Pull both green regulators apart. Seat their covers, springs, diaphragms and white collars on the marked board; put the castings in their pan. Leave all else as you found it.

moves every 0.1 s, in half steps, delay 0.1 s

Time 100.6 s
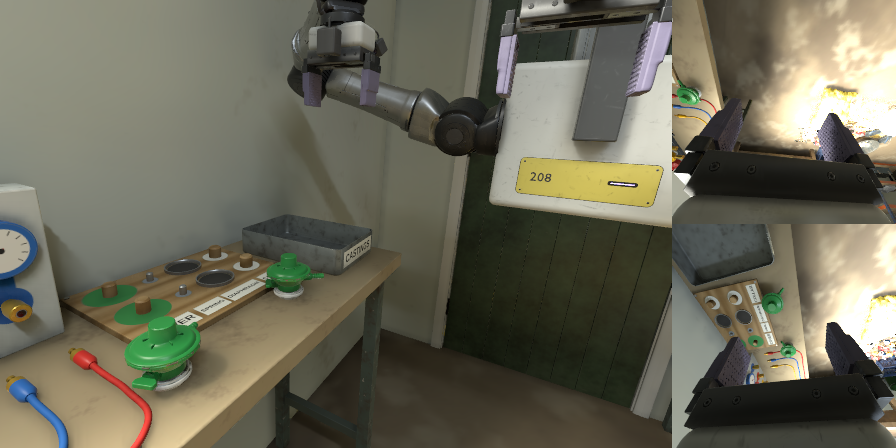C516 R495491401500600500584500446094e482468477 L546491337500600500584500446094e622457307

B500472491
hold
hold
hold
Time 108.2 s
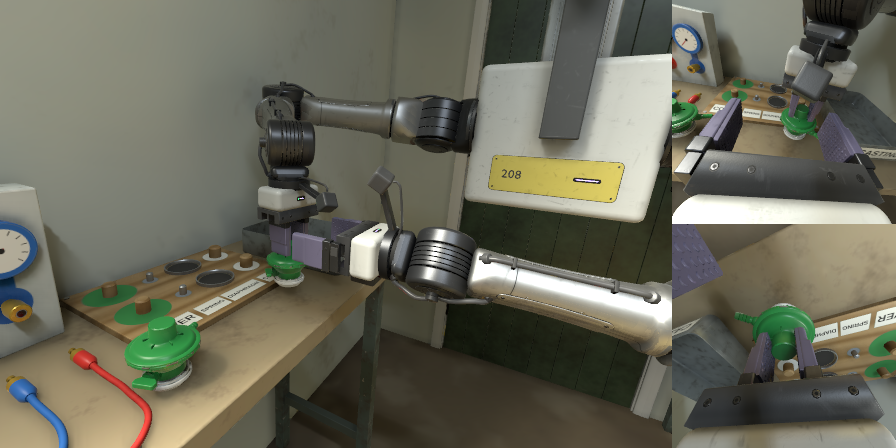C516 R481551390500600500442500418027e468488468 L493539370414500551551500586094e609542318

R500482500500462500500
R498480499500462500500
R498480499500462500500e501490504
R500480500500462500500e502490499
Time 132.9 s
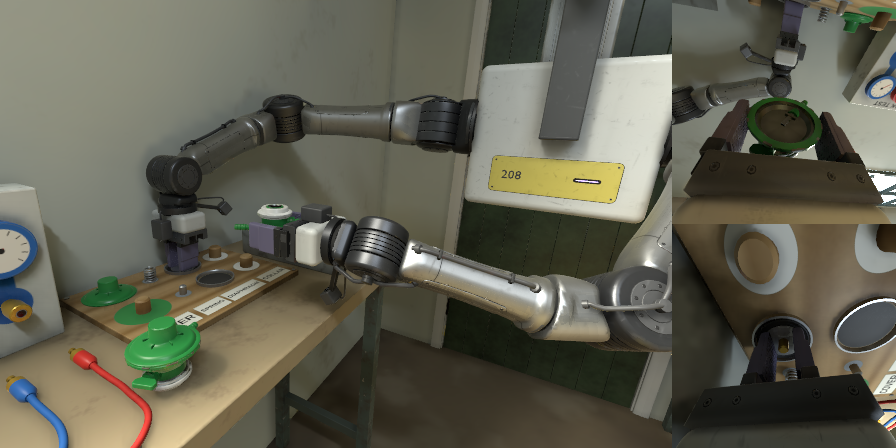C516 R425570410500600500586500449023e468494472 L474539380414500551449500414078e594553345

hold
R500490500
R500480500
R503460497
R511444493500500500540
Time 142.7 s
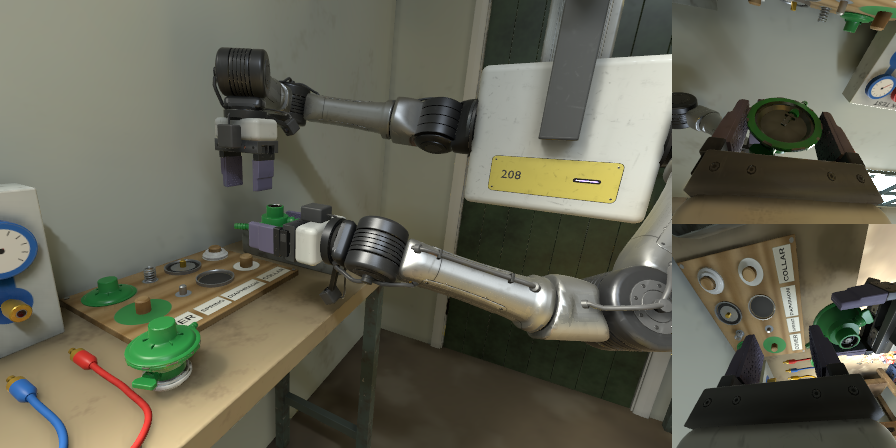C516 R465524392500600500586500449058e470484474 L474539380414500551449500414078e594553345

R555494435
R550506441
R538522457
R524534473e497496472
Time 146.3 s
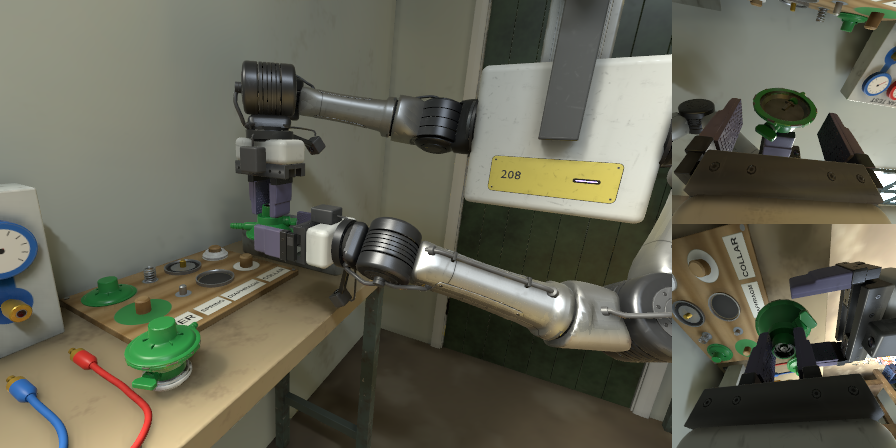C516 R473533381500600500586500449026e467483462 L482539376414500551449500414094e601555338

R469502538 L568502461e562518454
R478504558 L548500472502500499500e545512469
R493506581 L527500486504500499500e527506484
R506508600 L509500495516500491500
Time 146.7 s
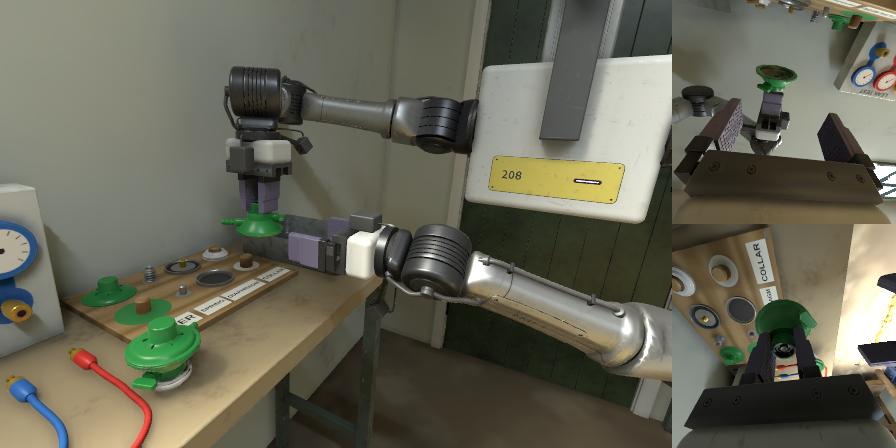C516 R469534392500600499586500449026e469487474 L492539369414500550450501414094e610557331

R515510610 L502500501536500480500
R518510613 L500500500559500465500
R518510613 L500500500579500454500
R518510613 L500500500592500448500e498506509
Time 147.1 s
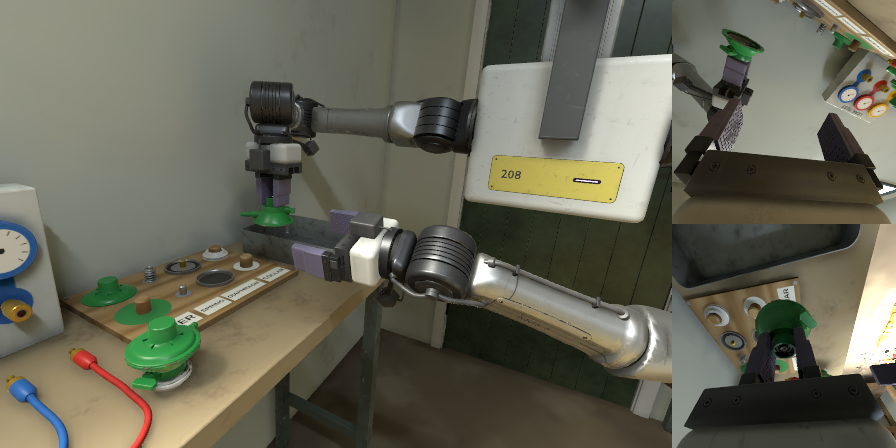C516 R472537415500600499586500449026e479497497 L493539369414500551455544422094e611559333

R518512613e574564598 L500500500595500445500
R521512615e583564591 L500500500596500443500
R520512613e593554591 L500500500596500443500
R519514615e601522589 L500500500596500443500
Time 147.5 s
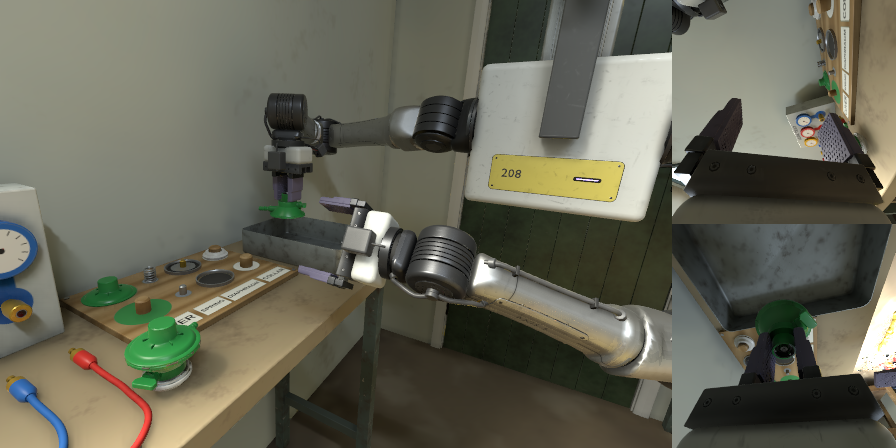C516 R476539439500600499586500449026e496509517 L493539369414500551484595472094e611560334

R518510611e606490585 L500498500597500445500
R515516600e600480572 L498500501596500443500
R513522579e585490552 L498500501596500443500e497516526
R508526552 L500498500596500443500
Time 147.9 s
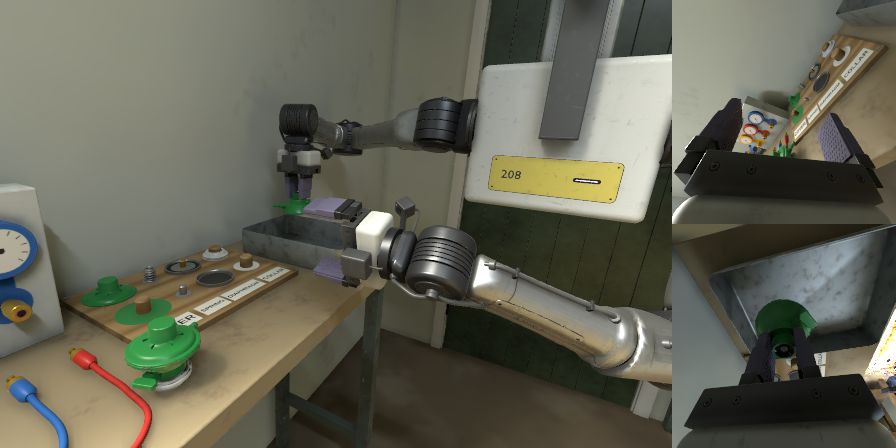C516 R479543459500600500586500449026e516507532 L493539370414500551524589539094e610562338

R502524524 L500500500596500443500
R500516508 L500500500595500445500
L498500499591498446500
L498500499575498455500e498508515
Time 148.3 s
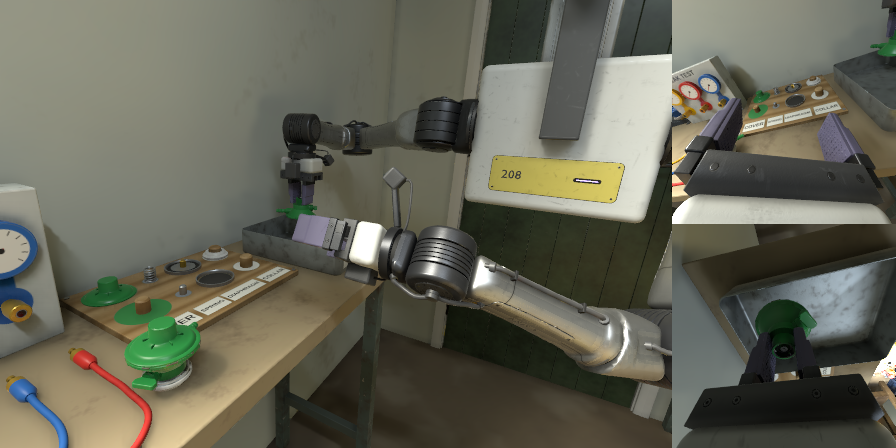C516 R480547462500600500586500449026e520507534 L493539369414500551549531582094e610566343

L500500500554500469500
L500500500533500483500
L500500500514500492500
hold
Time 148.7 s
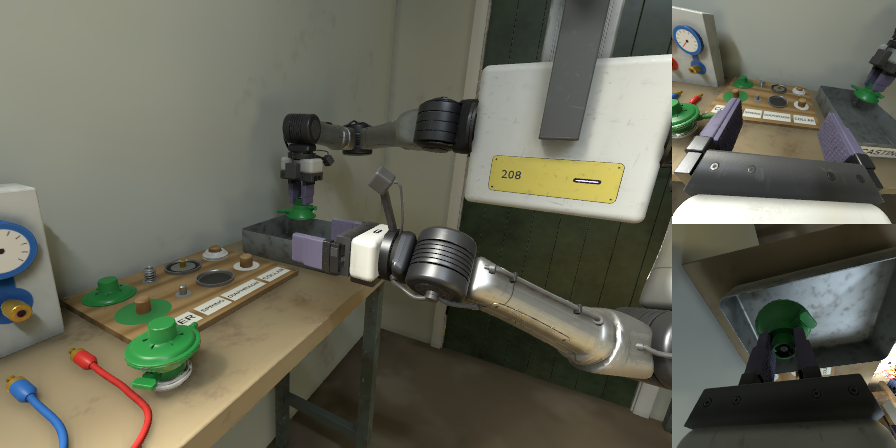C516 R480547462500600500586500449026e520507533 L493539369414500551551500586094e610566345

hold
R499506498
R499516496
R499532496
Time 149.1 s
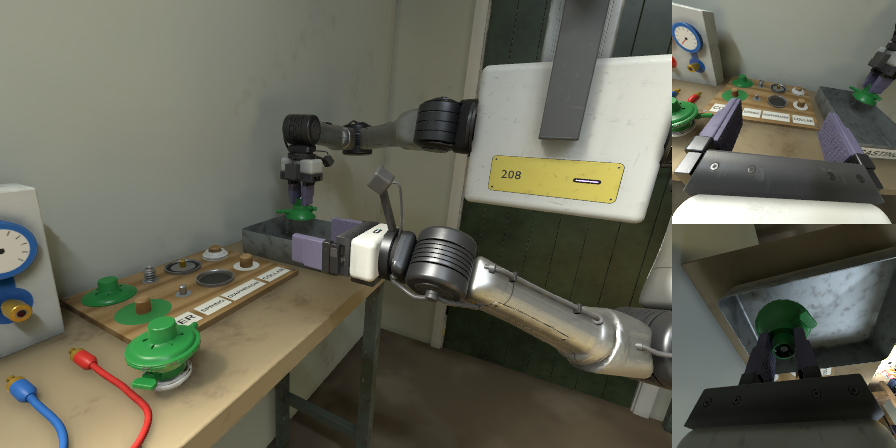C516 R480548462500600500586500449026e520507533 L493539369414500551551500586094e610566345

R499546496e497506497
R499554498e499510498
R499554498e497506497
R500546500e497502497
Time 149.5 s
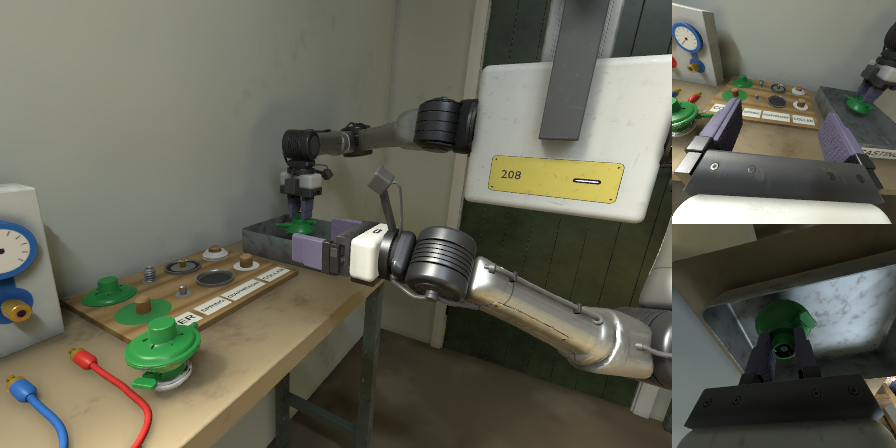C516 R480559461500600500586500449026e519508533 L493539369414500551551500586094e610566345

R500536500e498502499
R500522500e497502497
R498512501500500500512e500504500
Re500500500
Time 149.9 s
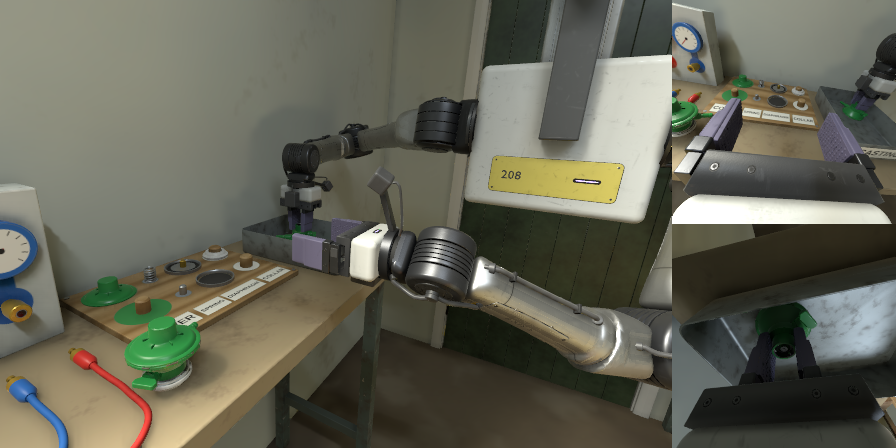C516 R480564461500600500586500449026e519509533 L493539369414500551551500586094e610566345

R500500500
hold
hold
hold
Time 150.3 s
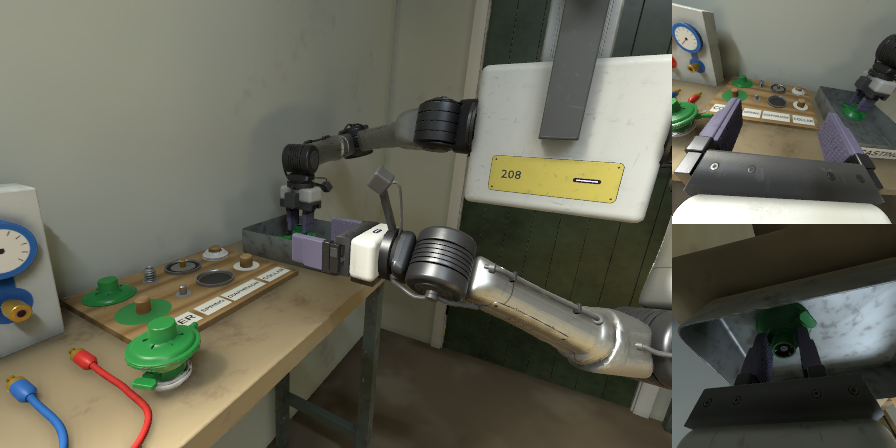C516 R480564461500600500586500449038e519509533 L493539369414500551551500586094e610566345

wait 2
R500488500
R500472500
R499448498e500496500
R498434492500502500508e493498496
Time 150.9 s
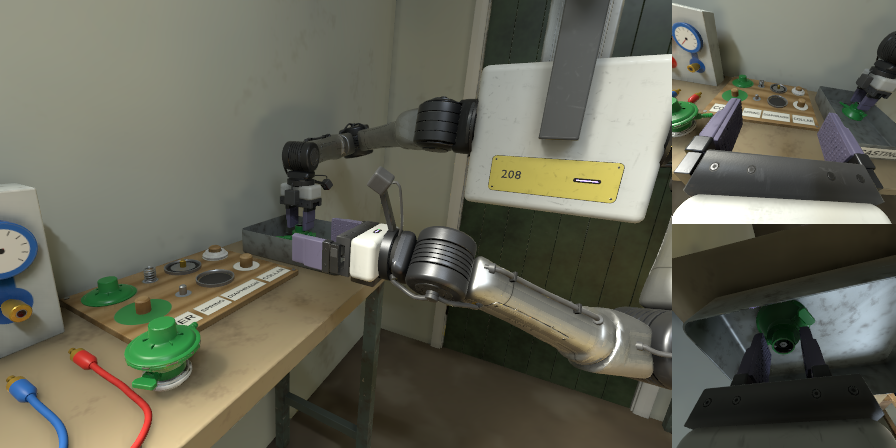C516 R480561461500600500586500449038e519508533 L493539369414500551551500586094e610566345

R492436471500506500500e469496486
R487450445500510500500e439492467 L500498500
R481468416500514500500e411488448
R477484399500516500500e396480429
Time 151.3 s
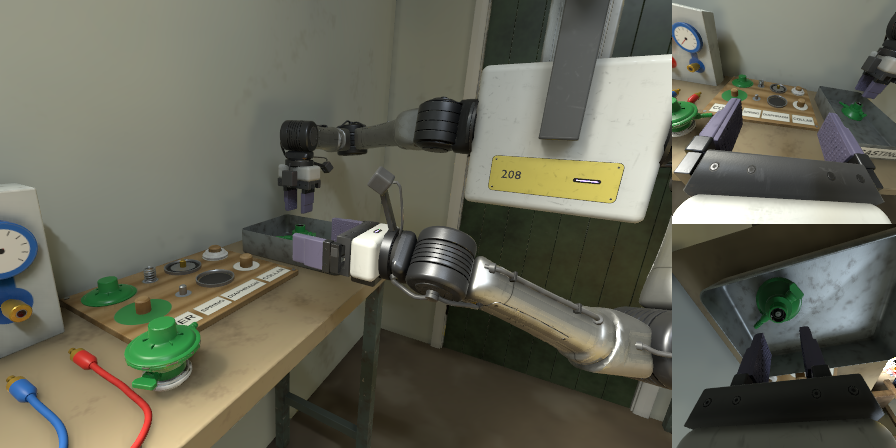C516 R478549454500600500583500445045e508507527 L493539370414500551551500586094e610566345

R475492387500518500500e390472414
R475492386500518500500e398472408
R476492388500518500500e407468403
R475492386500520500500
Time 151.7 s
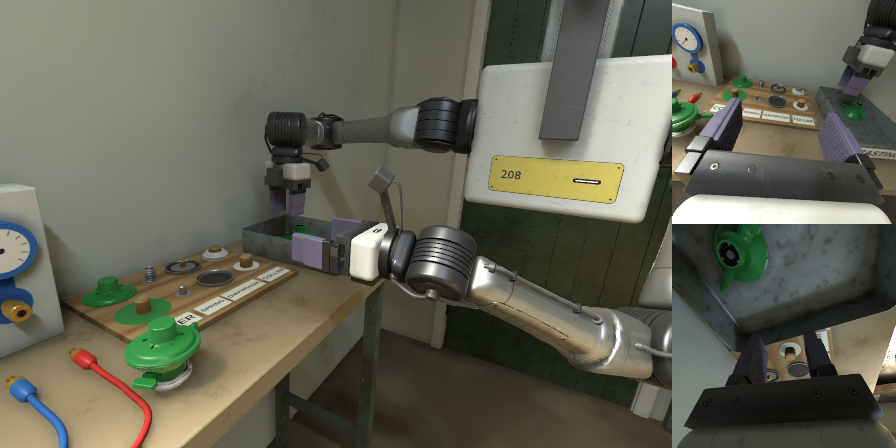C516 R473546431500600500576500435046e487501509 L493539369414500551551500586094e610566345

R477494386500520500500
R475490387498518501500
R476492388498518501500
R476494388498518501500e457470387
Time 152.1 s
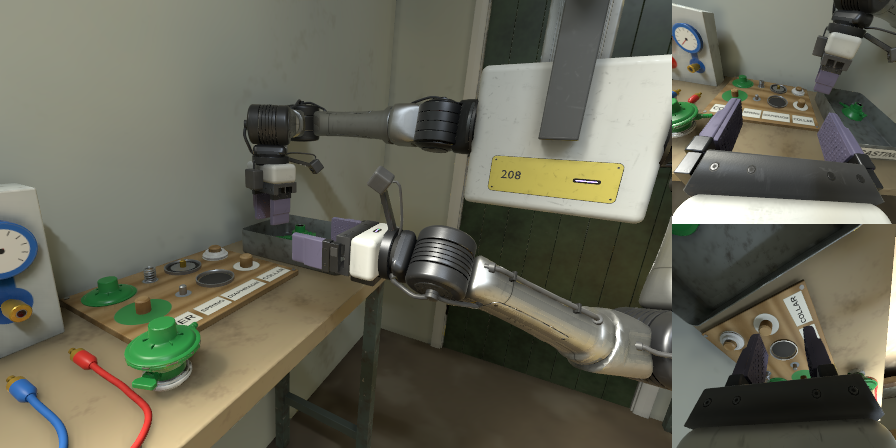C516 R468545408500600500566500425046e473495486 L493539369414500551551500586094e610566345

R475494387500520500500
R476490388500520500500
R476492388498518501500
R476492388498518501500
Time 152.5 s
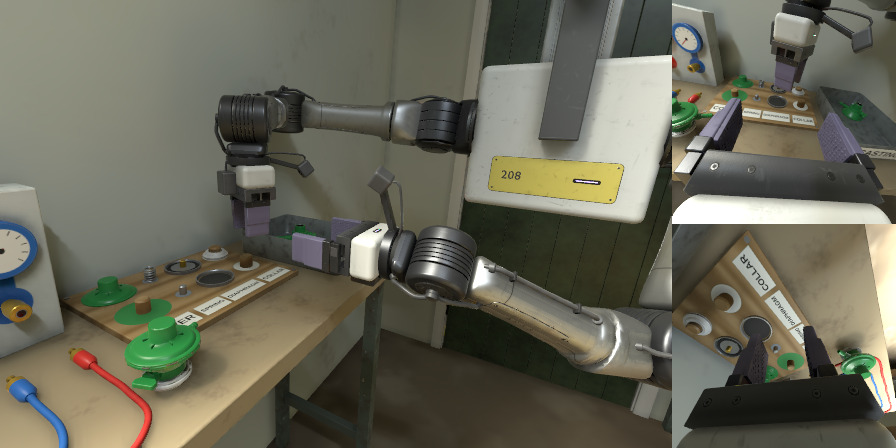C516 R463543384500600500555500416046e467489463 L493539369414500551551500586094e610567345

R476494388500518500500
R475494387500518500500e501486388
R475492387499518502500e508484386
R476492388499518502500
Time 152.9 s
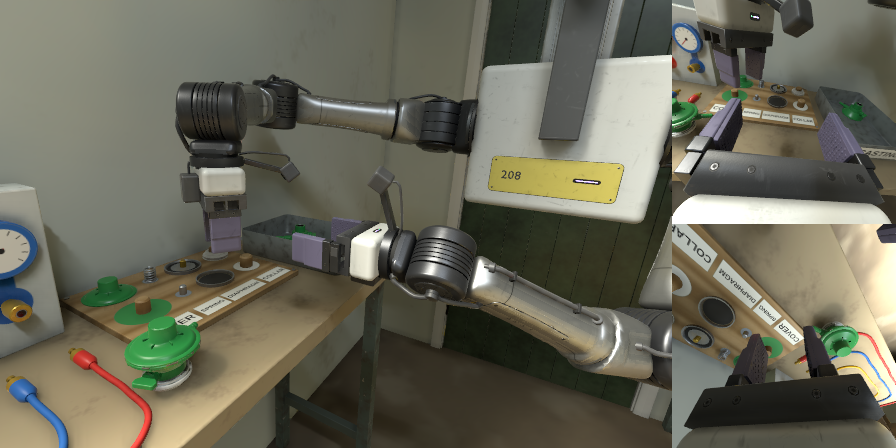C516 R458542361501600500543500410046e467486438 L493539369414500551551500586094e610566345

R475494393500518500500
R477498401500518500500
R483506422498514501500
R488516447499510502500
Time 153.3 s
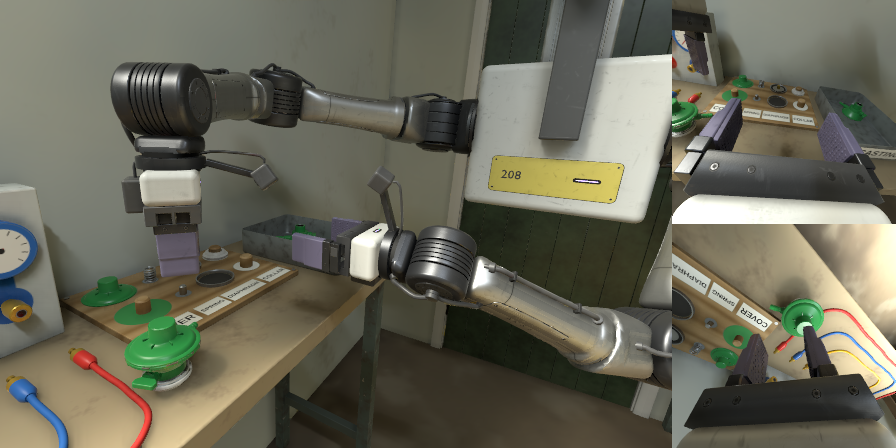C516 R453541339500600500531500405046e472488417 L493539369414500551551500586094e610566345

R491520475
R496518493
hold
hold
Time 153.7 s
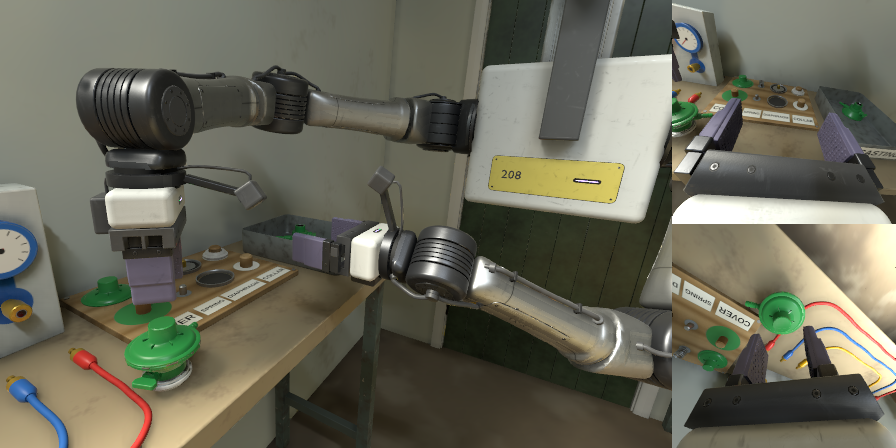C516 R452545334500600500528500404046e473490413 L493539369414500551551500586094e610566345

R498500501
hold
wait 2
R498510501
R496522501
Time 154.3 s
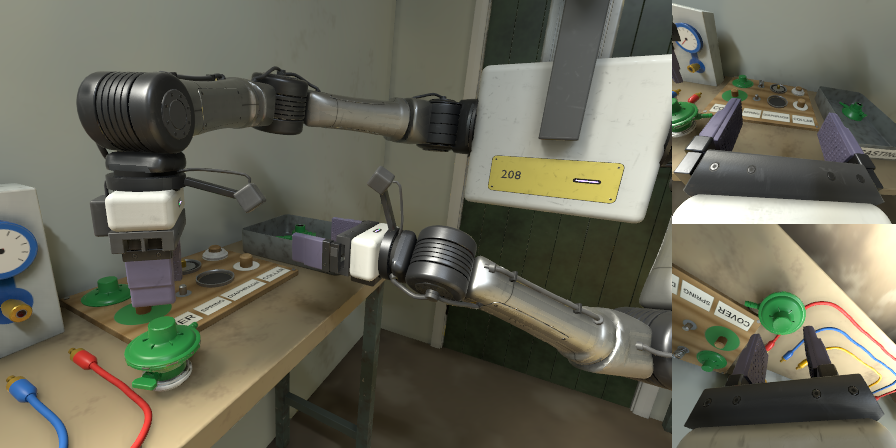C516 R452545334500600500529500404046e473490413 L493539369414500551551500586094e610566345

R496536501e501512496
R496546501e502514491
R496548499
R498544501
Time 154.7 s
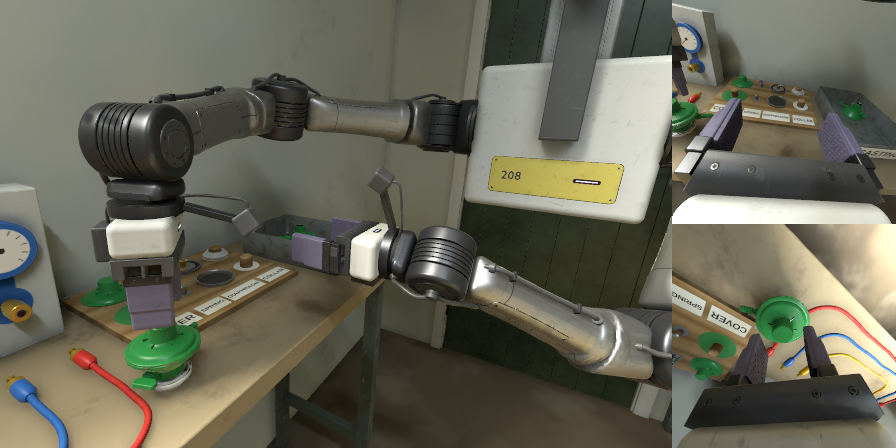C516 R451554334500600500529500404046e473494412 L493539369414500551551500586094e609567345

R500530500
R500520500
hold
R500502500
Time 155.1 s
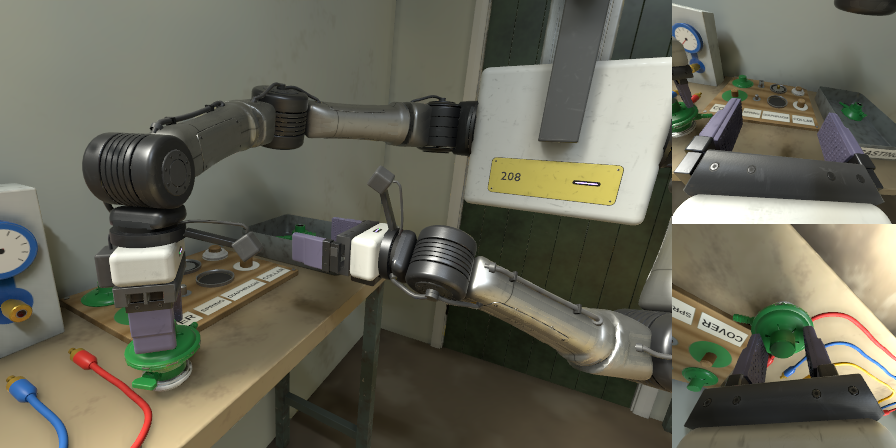C516 R451558334500600500529500404046e473496411 L493539369414500551551500586094e609567345

R500500500500500500460
R500502500500500500460
R500502500500500500460
R500500500500500500460
R500498500500500500465
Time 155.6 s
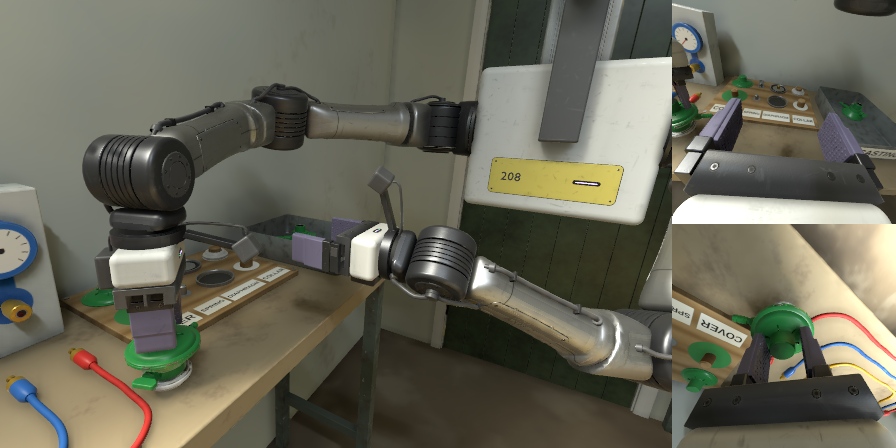C516 R451559334499600500529500404030e473496411 L493539369414500551551500586094e609567345

hold
hold
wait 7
R500490500
R500480500500498500500
